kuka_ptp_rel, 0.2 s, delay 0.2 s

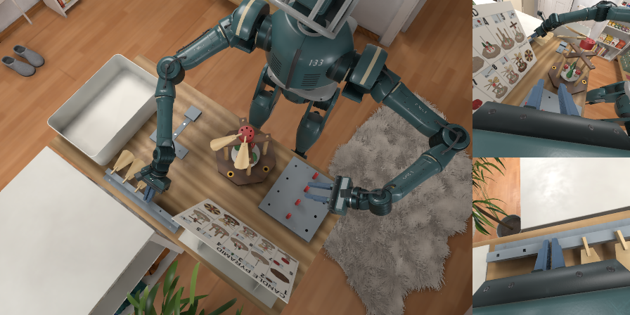R joints 75 35 -95 62 -133 40 58, 712 -289 874, 70 -8 -71, -11 -99 0, 5. L joints 84 76 -86 102 -35 58 -72, 454 228 1069, 14 -87 -47, -99 -17 1, 29. Torso joints 410. Base. Camera 801 152 2078, -31 -17 -94, -48 88 -1

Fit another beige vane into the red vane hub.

R: PTP_REL {A1 2.37, A2 4.27, A3 0.42, A4 7.87, A5 1.74, A6 1.77, A7 -2.81}
R: GRIP(0.0)
L: PTP_REL {A1 -0.01, A2 -0.07, A3 -0.02, A4 -0.05, A5 -0.02, A6 -0.01, A7 0.02}
